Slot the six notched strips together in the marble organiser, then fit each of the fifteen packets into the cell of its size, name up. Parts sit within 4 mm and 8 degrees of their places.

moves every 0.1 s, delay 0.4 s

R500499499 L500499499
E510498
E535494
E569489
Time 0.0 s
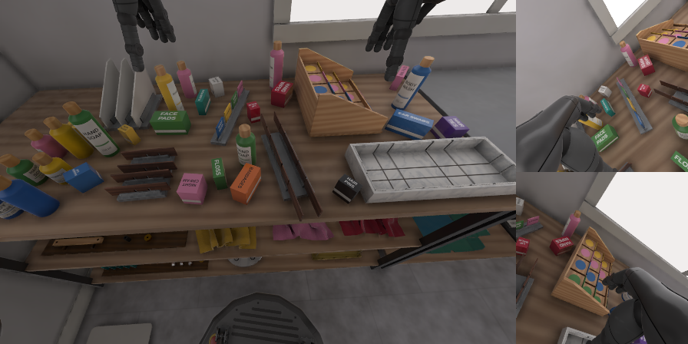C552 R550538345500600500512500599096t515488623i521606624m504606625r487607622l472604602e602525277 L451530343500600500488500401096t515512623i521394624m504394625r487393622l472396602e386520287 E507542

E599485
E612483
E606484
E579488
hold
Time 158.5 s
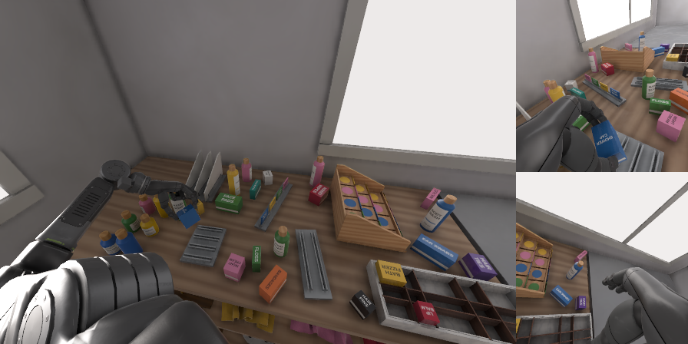C536 R622547308501600500567499574096t515488623i521606624m504606625r487607622l472604602e615532219 L440616359545584471427516434050t515486624i523421625m506420625r490458556l478458551e387594285 E542536

L560492492494493492500e504505505
L560492491495493494500
L560493490495494496500
L561493490496494499500
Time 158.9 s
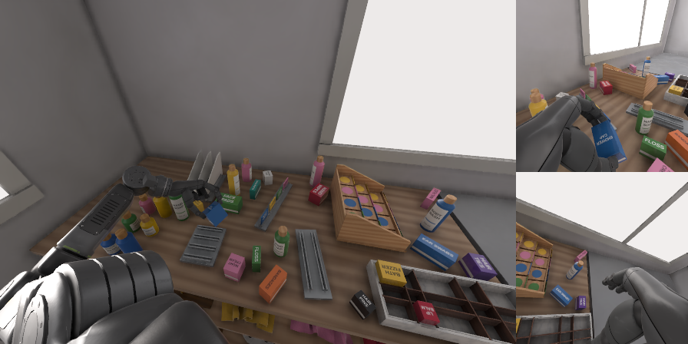C536 R622547308501600500567499574096t515488623i521606624m504606625r487607622l472604602e615532219 L459612357560574469435521427050t515486624i523421625m506420625r490458556l478458551e389598284 E542536

L561495490497494502500
L561496489498494504500
L560496488499495506500
L555496488500495507500
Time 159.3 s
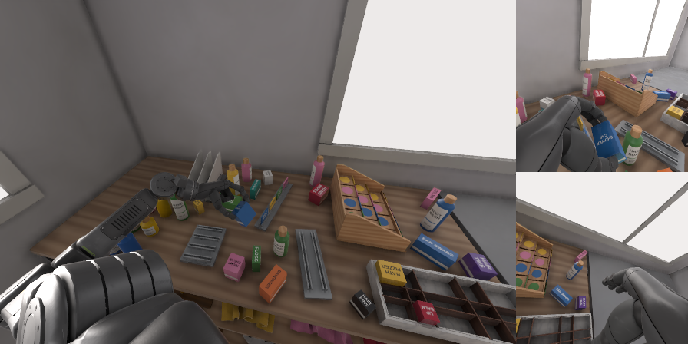C536 R622547308501600500567499574096t515488623i521606624m504606625r487607622l472604602e615532219 L482609354567567468443519420050t515486624i523421625m506420625r490458556l478458551e390599288 E542536

L548496490501496507500
L542497491501496507500
L539497492502496507500
L538498492502496508500t502488498i500506499r500499500e547531525
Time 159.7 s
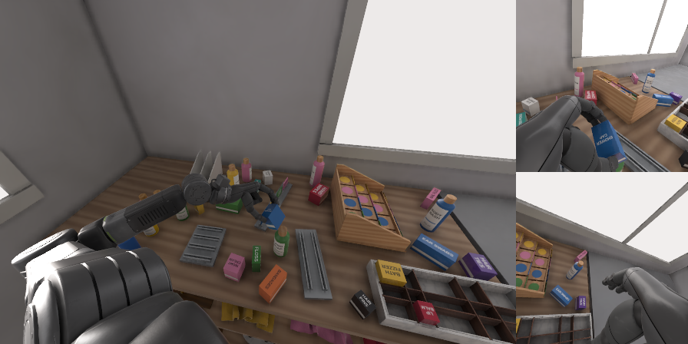C536 R622547308501600500567499574096t515488623i521606624m504606625r487607622l472604602e615532219 L505608350566569470447514416050t515486624i523421625m506420625r490458556l478458551e392592303 E542536

L540498491501496508500e558540521
L548498488501496510500e574540522
L555498486502496512500
L561497483503495513500
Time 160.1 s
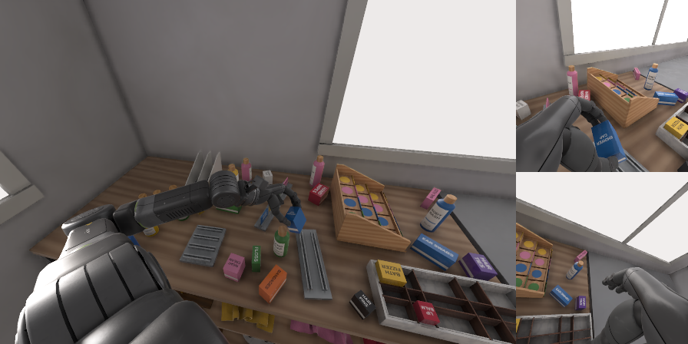C536 R622547308501600500567499574096t515488623i521606624m504606625r487607622l472604602e614532219 L521607346560575474451510414050t515486624i523421625m506420625r490458556l478458551e402590319 E542536

L561498482503495513500
L561500481503495512500
L559501480504495512500
L559502479504495511500
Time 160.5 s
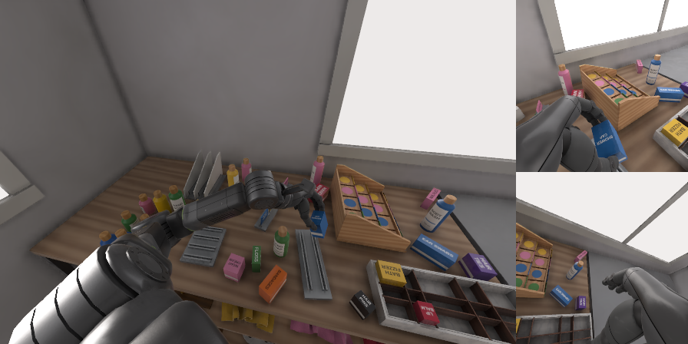C536 R622547308501600500567499574096t515488623i521606624m504606625r487607622l472604602e615532218 L539608342551583478454504411050t516485624i524421625m506420625r490457556l478458551e428605328 E542536

L558503479503495510500
L558506479502494509500e569485487
L557508478502494508500e562475490
L555510477502494506500t500488499i499506500e555472489
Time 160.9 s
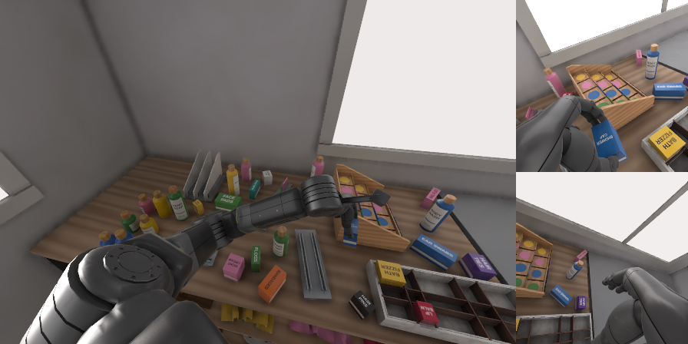C536 R622547308500600500567500574096t515488623i521606624m504606625r487607622l472604602e614532218 L562609335538591485460501408050t516485624i524421625m506420625r490457556l478458551e463608332 E542536

L553513477502493504500e551478480
L549521477501493502500e545487472
L544527478501493500500e538487474
L530532484500494499500e524487485
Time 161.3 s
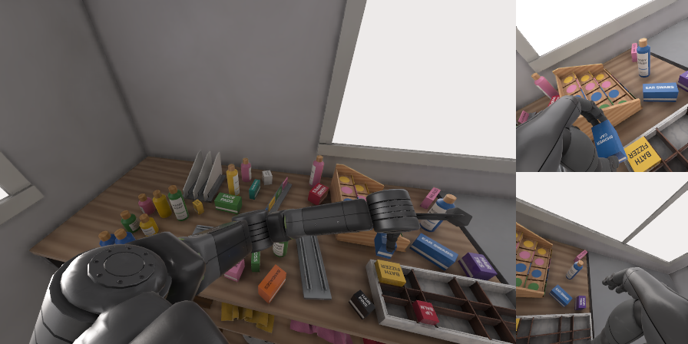C536 R621547308500600500567500574096t515488623i521606624m504606625r487607622l472604602e614532218 L583612328527596490467499406050t516485624i524421625m506420625r490457556l478458551e490602327 E542536

L516533490500495499500e512490495
L503528498e503495501
L499519500e500498502
L498509501
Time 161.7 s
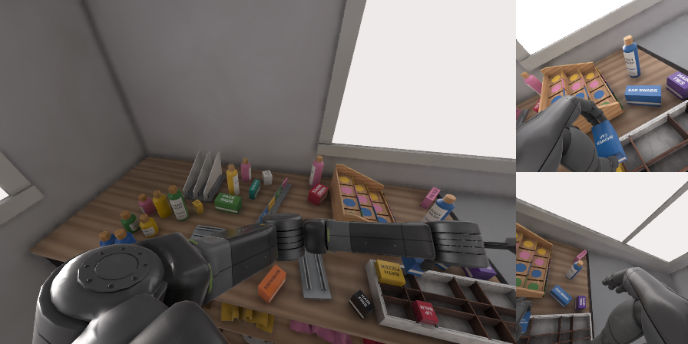C536 R621547308500600500567499574096t515488623i521606624m504606625r487607622l472604602e614532219 L602620319524597494475500403050t515485624i523421625m506420625r490457556l478458551e508594319 E542536

hold
hold
hold
hold
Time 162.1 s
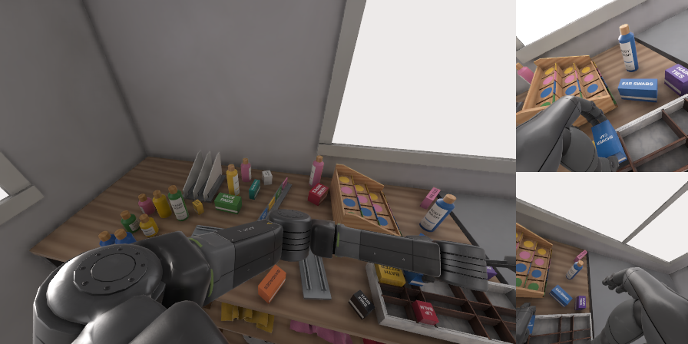C536 R621547308500600500567500574096t515488623i521606624m504606625r487607622l472604602e614532219 L605630318525597495479500402050t515485624i523421625m506420625r490457556l478458551e511591318 E542536

L498499500
hold
L497499500
L496499500
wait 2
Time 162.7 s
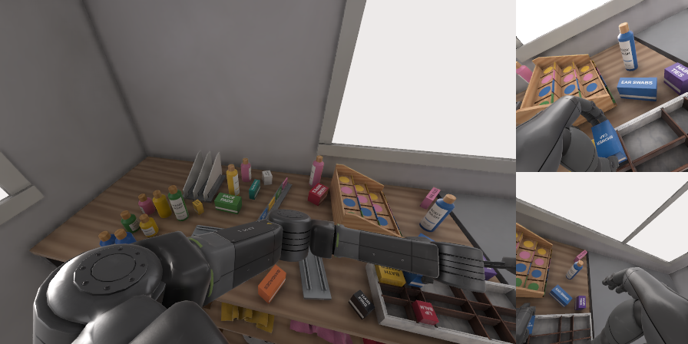C536 R621547308500600500567500574096t515488623i521606624m504606625r487607622l472604602e614532219 L605631318525597495479500402050t515485624i523421625m506420625r490457556l478458551e511592318 E542536

hold
L499499500
L500501500e502497500
L500503499500499500500e502496501
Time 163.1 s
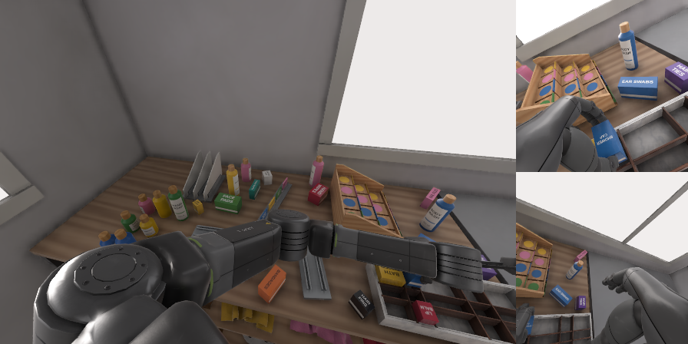C536 R621547308500600500567500574096t515488623i521606624m504606625r487607622l472604602e614532219 L604631318525597495479500402050t515485624i523421625m506420625r490457556l478458551e510592318 E542536

L499504499e502495502
L499505499e501495502
L499505500e501495502
L499505500e501495502
L498505500e501496502
L498504500t499488498i500506499e501495502
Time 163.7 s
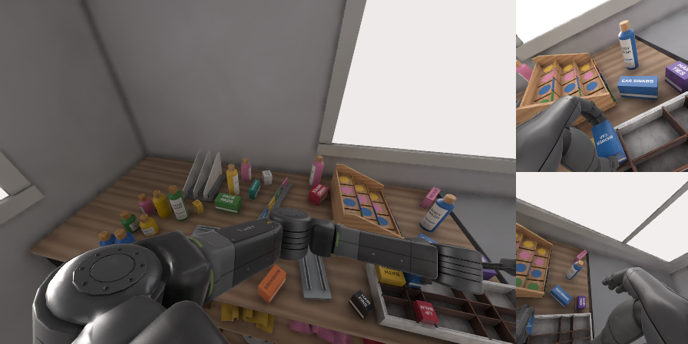C536 R621547308500600500567500574096t515488623i521606624m504606625r487607622l472604602e614532219 L604632318525597495479500402050t515485624i523421625m506420625r490457556l478458551e511591319 E542536

L499504500e501495502
L499504500e501495502
L499505500e501495502
L498505500e501496501
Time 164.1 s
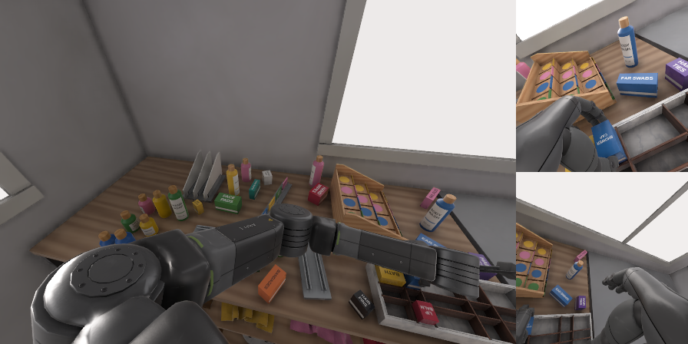C536 R621547308500600500567500574096t515488623i521606624m504606625r487607622l472604602e614532219 L604635318525597495479500402050t515485624i523421625m506420625r490457556l478458551e511589320 E542536

L498505500t502488499
L498504500
L499505500
L499505499
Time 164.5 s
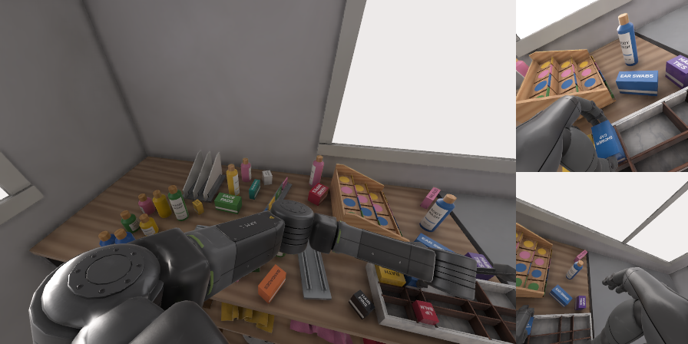C536 R621547308500600500567500574096t515488623i521606624m504606625r487607622l472604602e614532219 L604637318525597495480500402050t514485624i524421625m506420625r490457556l478458551e511587320 E542536

L499505500
L499504500
L499502500
hold
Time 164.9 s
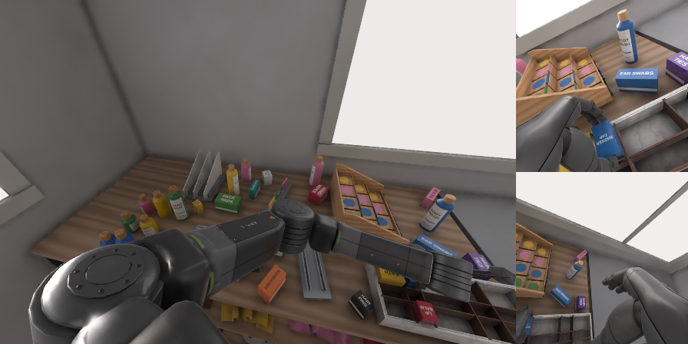C536 R621547308500600500567500574096t515488623i521606624m504606625r487607622l472604602e614532219 L604639318525597495479500402050t515486624i524421625m506420625r490457556l478458551e511587320 E542536

hold
hold
Rr500498500
Ri501500500m501500500r500475500l501490505
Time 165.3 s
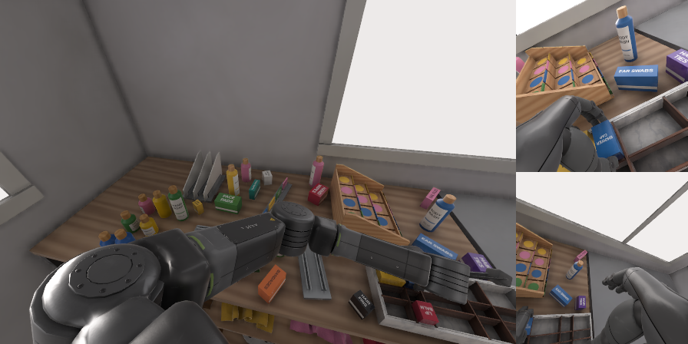C536 R621547308500600500567500574096t515488623i521606624m504606625r487607622l472604602e614532219 L604641318525597495479500402050t515485624i524421625m506420625r490457556l478458551e511588320 E542536

Ri502500500m502500500r501445484l504460505 L498499500
Ri502500500r502442458l507438483
Rr502464448l506450456
Rr501489464l503478457
Rl500499478
Rr500501496l500501494
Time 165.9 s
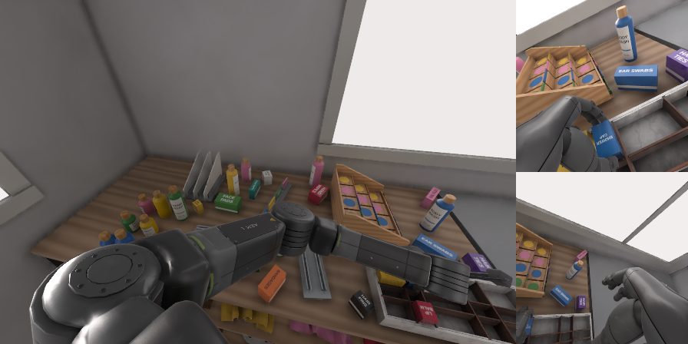C536 R621547308500600500567500574096t515488623i522605624m505606625r488576620l473588609e614532219 L604641318525597495479500402050t515485624i524421625m506420625r490457556l478458551e511588320 E542536

Rr501500498l501500498 Lt501492499i500504500m500504499
Rl501500498 L499498500t500498500i500501500m500501500
Lt500501500i500499500m500499500
Rl500500498 Lt500501500i500499500m500499500
